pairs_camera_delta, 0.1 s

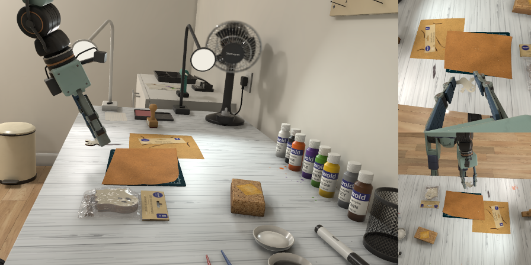R -242 1 864, 31 84 45, 48 27 -83, 53. Camera 322, 10 -96 -26

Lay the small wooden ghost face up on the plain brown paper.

position x=+55 y=+1 z=+1 rotation rx=+0.5 ry=-4.7 rz=-1.8 grip=-2
